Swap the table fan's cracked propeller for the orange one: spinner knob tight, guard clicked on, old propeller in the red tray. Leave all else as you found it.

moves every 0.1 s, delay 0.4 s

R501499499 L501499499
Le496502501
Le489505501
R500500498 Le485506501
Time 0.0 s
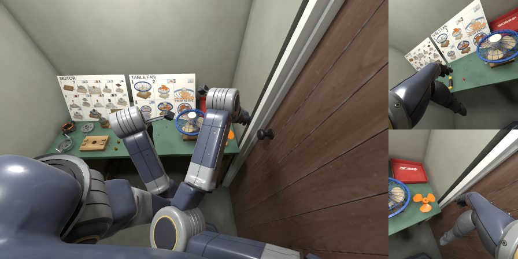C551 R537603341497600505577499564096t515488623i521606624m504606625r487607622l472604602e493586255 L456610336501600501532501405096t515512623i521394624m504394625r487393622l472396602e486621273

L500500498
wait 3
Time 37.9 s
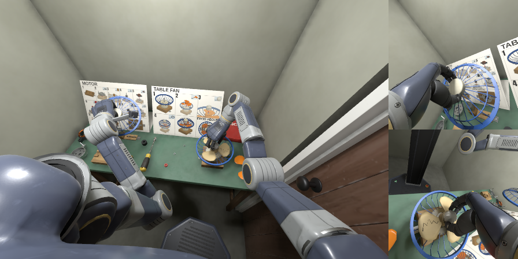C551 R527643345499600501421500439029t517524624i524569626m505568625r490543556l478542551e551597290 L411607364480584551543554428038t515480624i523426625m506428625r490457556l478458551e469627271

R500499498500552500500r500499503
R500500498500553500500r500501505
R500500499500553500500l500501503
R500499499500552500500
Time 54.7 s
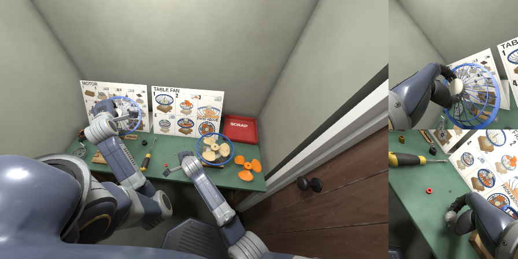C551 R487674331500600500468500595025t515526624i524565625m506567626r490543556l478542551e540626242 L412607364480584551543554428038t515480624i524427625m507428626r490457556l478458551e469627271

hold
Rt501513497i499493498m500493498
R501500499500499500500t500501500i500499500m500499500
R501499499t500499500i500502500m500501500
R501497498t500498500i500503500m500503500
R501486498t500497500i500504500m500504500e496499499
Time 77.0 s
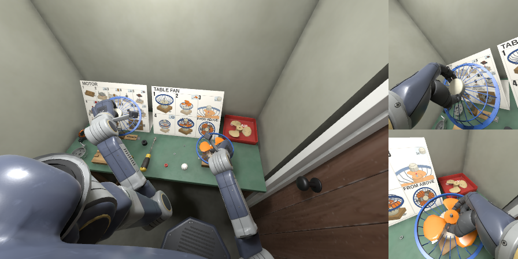C551 R528649345468584544580500559022t515521624i515571625m506545563r490542556l478541551e545628233 L412608364480584551543554428038t515480624i524427625m506428626r490457556l478458551e469627271

R501500499500499500500t500499500i500501500
R500498499t500498500i500502500
R500487499t500497500i500503500
R499475498t500496500i500504500m500500501
R493472496499497498500t500494500i500506500m500499505r500498503l501498503
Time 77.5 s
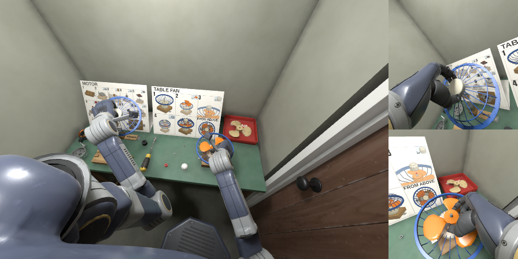C551 R528649345468584543580500560022t515521624i515571625m506545563r490542556l478541551e545628233 L412608364480584551543554428038t515480624i524427625m506428626r490457556l478458551e469627271

R486474495499493496500t500496500m500499506r500498506l500498505
R482480494499488494500m500500506r500498505l500499504
R481487493498485493500m500500506l500500502e492498504
R480490493497484493500m500499505r500500502l500501503
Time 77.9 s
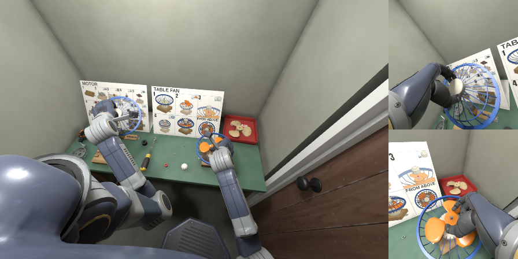C551 R528644344467584543580500561028t515518624i515575625m506545563r490542556l478541551e544628234 L412608364480584550543554428038t515480624i524427625m506428626r490457556l478458551e469627271

R479491493497484493500m500499504
R481491494498486493500r500500502
R485493494499489495500r500500502l501500501
R492496496500494498500r500500502
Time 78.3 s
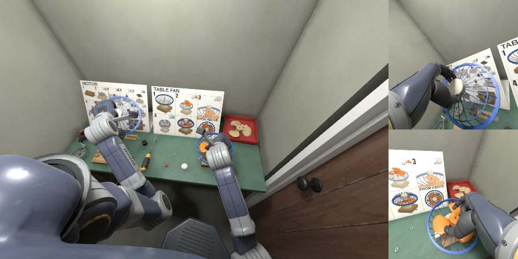C551 R521635342468588536568495573033t515514624i515580625m506544570r490540562l478540555e541627237 L412608364480584551543554428038t515480624i524427625m506428626r490457556l478458551e469627271

R498499498500498499500r500500502
Rl500499501
hold
hold
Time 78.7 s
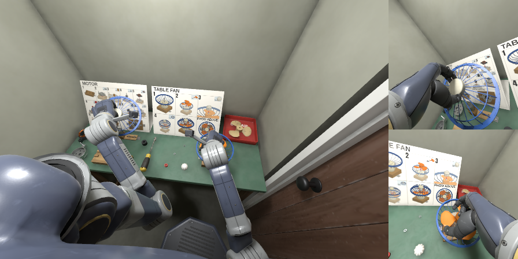C551 R513632339471592526551492586033t515514624i515580625m506543574r490540564l478540558e539627239 L412608364480584551543554428038t515480624i524427625m506428626r490457556l478458551e469627271

Rt500497501i501504501m500500505
Rt499490501i503513501m499505522
Rt500481500i505521500m498528544
Rt500479498i506520498m500552544
Rt500484498i506513498m501555528
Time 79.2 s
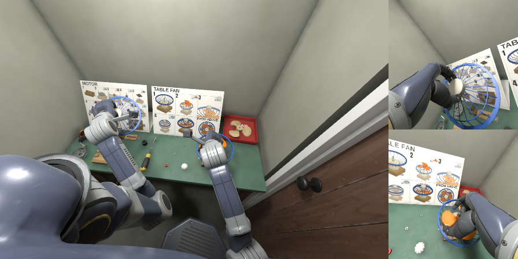C551 R512632339471592526549491586033t515514624i515580625m506543574r490540566l478539559e538626239 L412608364480584551543554428038t515480624i524427625m506428626r490457556l478458551e469627271

Rm502538507
Rm501517500
hold
Rt500501500i500499500m500498500
